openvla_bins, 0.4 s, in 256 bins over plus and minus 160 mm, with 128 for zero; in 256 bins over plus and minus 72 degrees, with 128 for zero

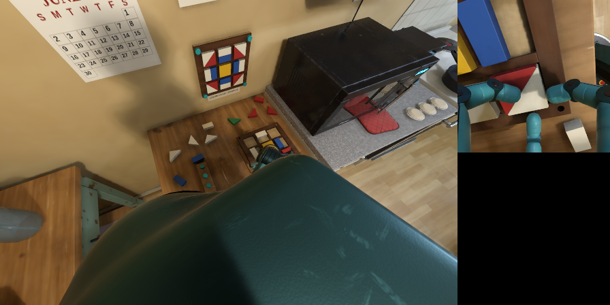R 166 70 769, 0 45 89, -37 83 -42, 35, tips 0 -26 136, 22 13 136, -22 13 136. Base. Head -46 62. Camera 742, 0 -46 -89

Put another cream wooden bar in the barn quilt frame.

127 127 125 128 128 128 69 128 128 128 128 128 128 128 128 128 128 128 128 128 128
